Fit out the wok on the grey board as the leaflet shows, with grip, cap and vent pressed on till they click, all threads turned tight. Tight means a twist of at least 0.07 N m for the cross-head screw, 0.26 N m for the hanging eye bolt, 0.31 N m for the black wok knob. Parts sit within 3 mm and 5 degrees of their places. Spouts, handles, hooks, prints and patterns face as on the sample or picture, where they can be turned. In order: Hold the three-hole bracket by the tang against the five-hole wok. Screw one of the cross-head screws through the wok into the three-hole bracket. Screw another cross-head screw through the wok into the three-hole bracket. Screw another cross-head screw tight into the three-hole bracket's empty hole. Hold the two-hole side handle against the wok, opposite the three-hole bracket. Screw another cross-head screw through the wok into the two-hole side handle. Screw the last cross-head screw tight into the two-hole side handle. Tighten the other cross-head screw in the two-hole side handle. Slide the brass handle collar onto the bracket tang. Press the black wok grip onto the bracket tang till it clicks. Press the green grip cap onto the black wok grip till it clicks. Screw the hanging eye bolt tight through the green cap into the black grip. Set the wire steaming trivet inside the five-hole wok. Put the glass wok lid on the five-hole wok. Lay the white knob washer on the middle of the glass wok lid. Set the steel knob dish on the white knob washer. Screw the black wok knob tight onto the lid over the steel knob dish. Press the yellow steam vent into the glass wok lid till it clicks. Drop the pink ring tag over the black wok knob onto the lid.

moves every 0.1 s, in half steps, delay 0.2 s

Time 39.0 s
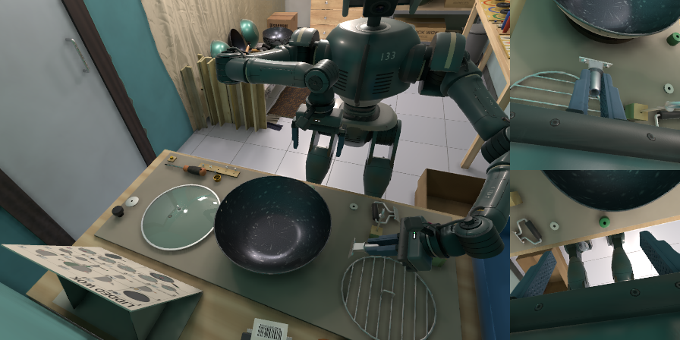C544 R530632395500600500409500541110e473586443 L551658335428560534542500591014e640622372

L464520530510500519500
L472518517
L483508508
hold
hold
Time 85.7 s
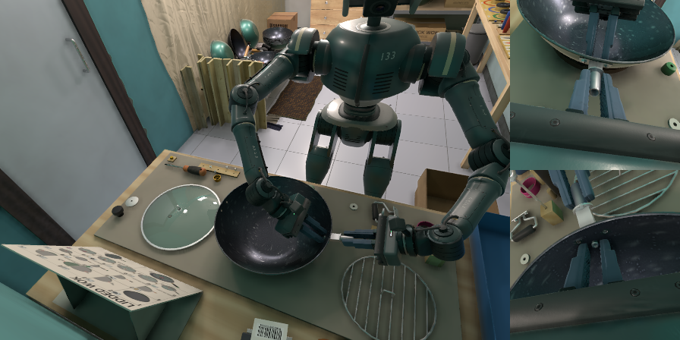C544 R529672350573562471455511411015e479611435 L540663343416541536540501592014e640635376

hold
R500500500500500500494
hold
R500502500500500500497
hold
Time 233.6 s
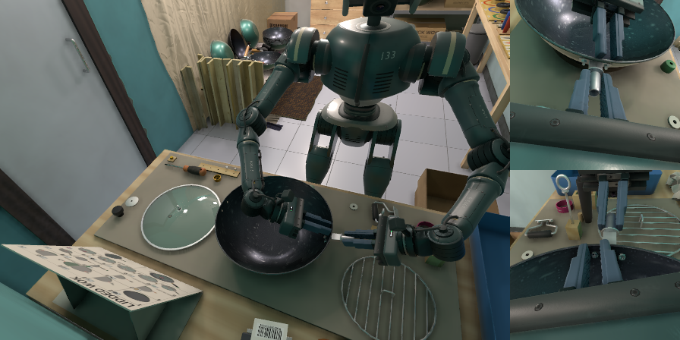C544 R534666352592531476483478404015e484633439 L540663343417542537541502591014e639634376

R502506504416456526500
R504502504416454526500
R502504502416452526500
R502504502416452526500
R500504500417454524500
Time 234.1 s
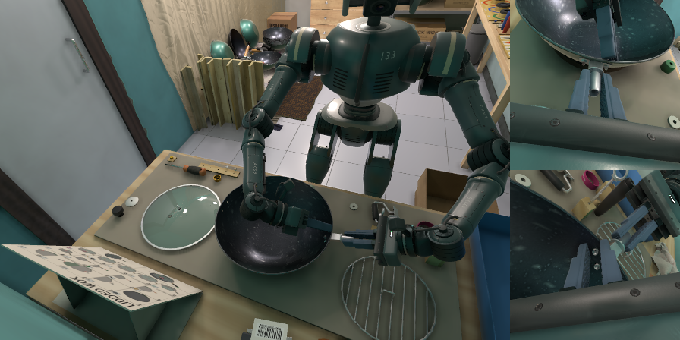C544 R533667354591541488530419449015e489631434 L540663343417542536541501591014e639634376

R500504500423456523500
R500504498433464520500
R502502496452474514500
R502500496477488505500
hold
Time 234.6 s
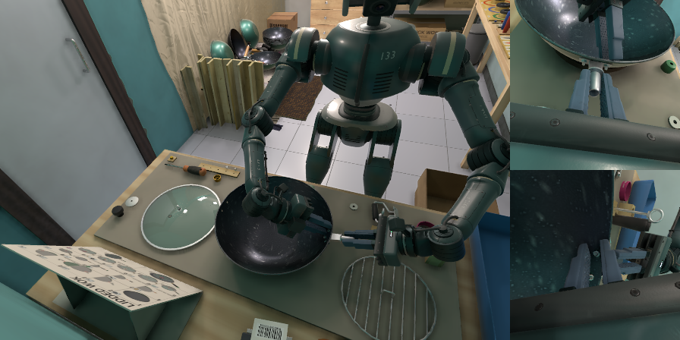C544 R533669354584553491554420528015e489629434 L540663343417542536541502591014e639634376

hold
R504500496500502498496
hold
R505498495500502498496
R504498496500500498497
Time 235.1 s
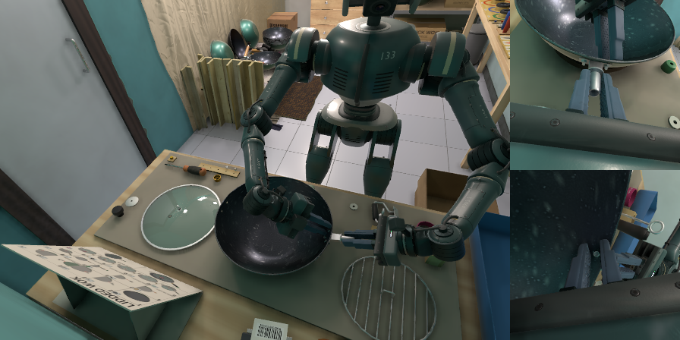C544 R533669354583555490554425538011e488629434 L540663343417542536541502591014e639634376

hold
R504500496500502500497
hold
R504500496500502498500
hold
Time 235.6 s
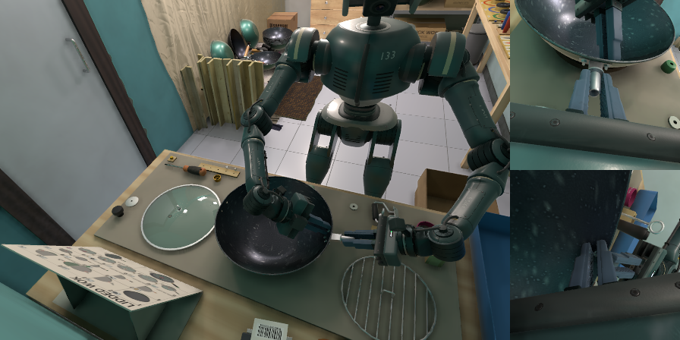C544 R533669354583555490554425539007e488629434 L540663343417542536541502591014e639634376

hold
R504498496504504498500
R504498496523514493500
R504496496546526485500
R506496497565538477500
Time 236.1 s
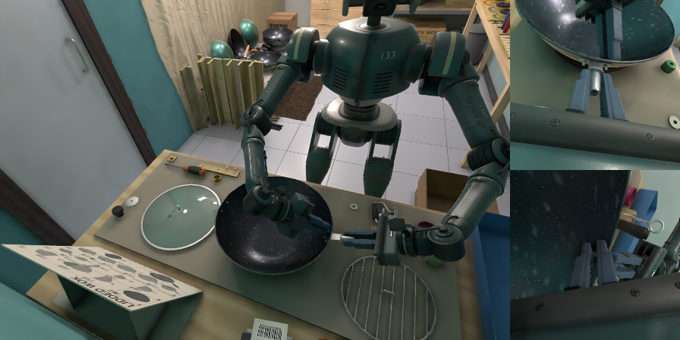C544 R533669354583555490554424536007e488629434 L540663343417542536541502591014e639634376

R506494497577546475500
R507494495584548474500
R505494495586548474500
R505496493588548474500
R505496493588548474500
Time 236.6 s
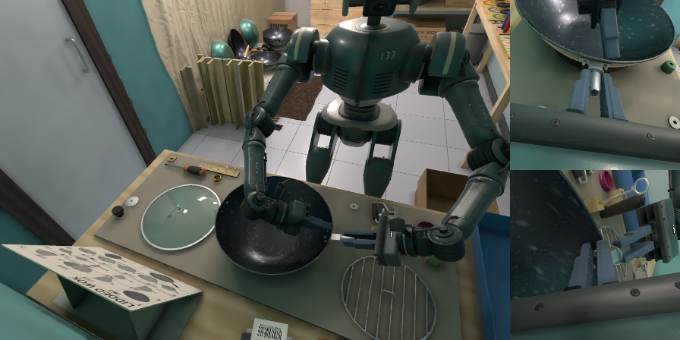C544 R533667354590543490537414465007e490630433 L540663343417542536541501591014e639634376

R503496492588548474500
R503498492588548474500
R501498492588548474500
R501500492588548474500
R501500492579544475500
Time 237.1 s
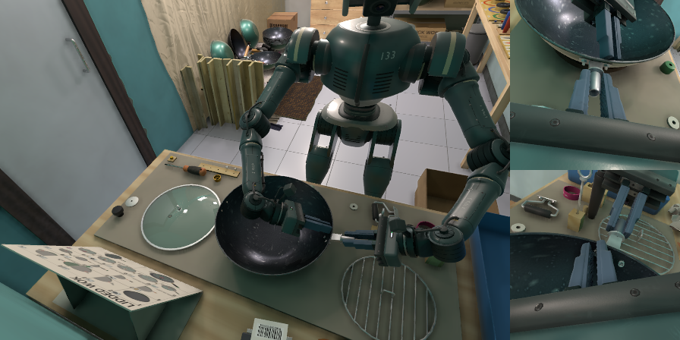C544 R534666353592532479493462408007e487633437 L541663343417541537541500591014e639634376

R501502492567536480500
R501502494542520487500
R500502496519508494500
hold
hold
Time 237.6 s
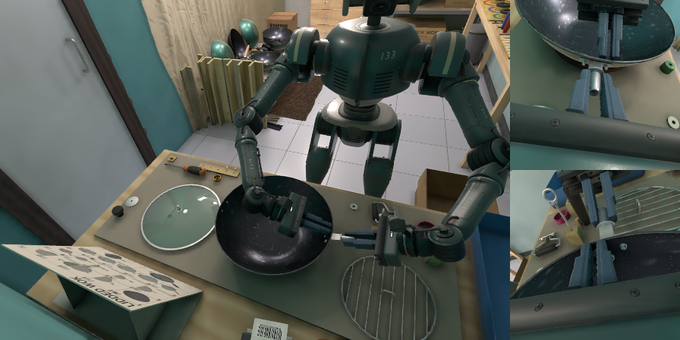C544 R534666352590531469464514408007e481634442 L541663343417542537541500591014e639634376

R502502496504502498508
hold
hold
hold
R504500500490494503500
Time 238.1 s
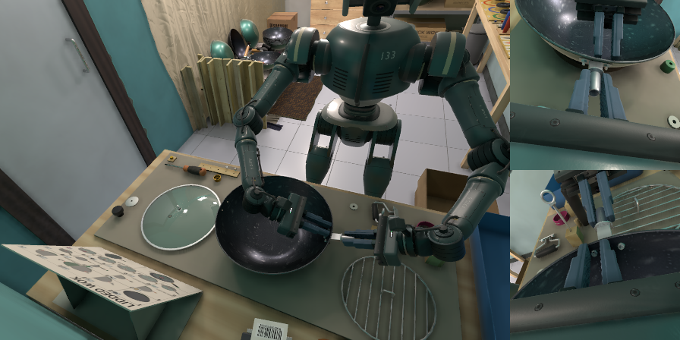C544 R533666352590531469463515408015e481634442 L541663343417542537541501591014e639634376

R504500502469482510500
R506502503446470516500
R504504504429462522500
R504508504421458525500
R502508504416456526500
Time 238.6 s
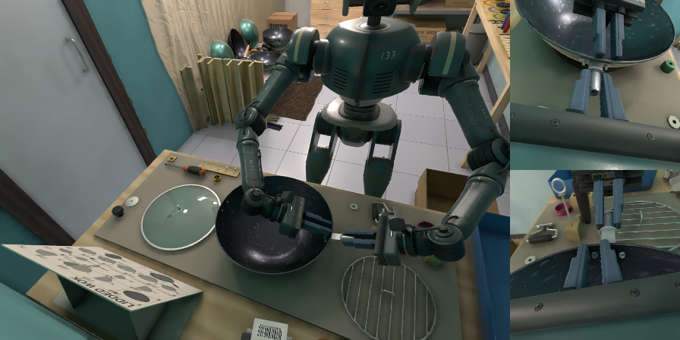C544 R534665352592531475478485404015e483634440 L541663343417542537541501591014e639634376

R502508504416454526500
R500508504416454526500
R500506502414454526500
R502504502416454528500
R500506502418454531500
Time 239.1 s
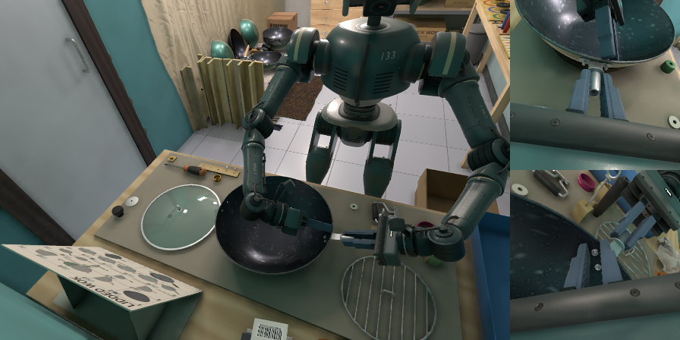C544 R534667353592538487524422442015e489632434 L540663343417542537541501591014e639634376

R500506502418452533500
R500506500422456531500
R500504496432464526500
R500504498453476519500
R502506502479490510500
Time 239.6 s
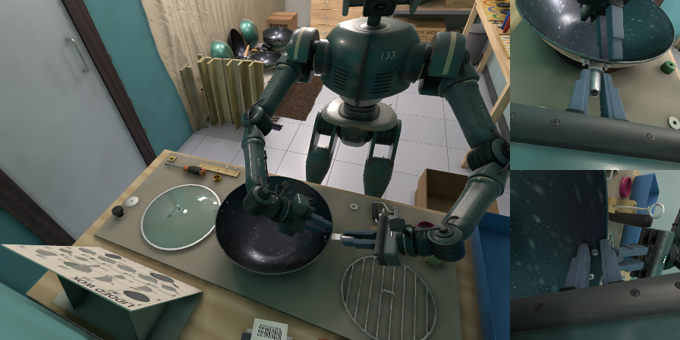C544 R533668354583555489556420522015e488629434 L540663343417541536541501591014e639635376

R502506500496498504500
hold
hold
R500506500502500500495
hold
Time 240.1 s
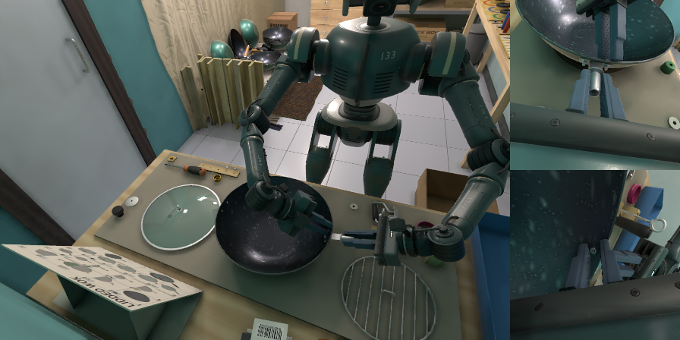C544 R533668353580558487558428538015e486629435 L540663343417541536541501591014e639635376

R504504500500500500497
hold
hold
hold
R502502502502502500497
hold
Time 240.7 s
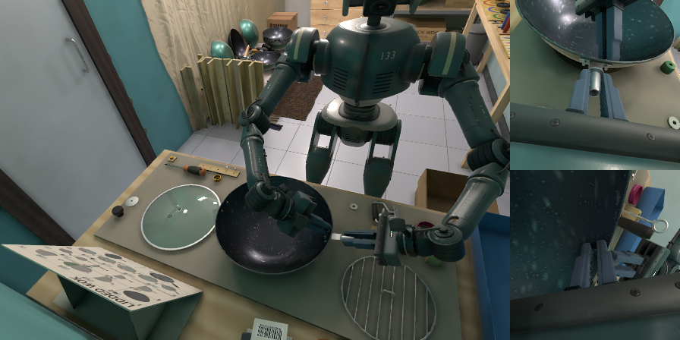C544 R533668353580559487558428539007e486629435 L540663343417541537541501591014e639635376

R504502502511506495500
R504500502527514489500
R504500502547522481500
R506498503559530475500
R506498501566534471500
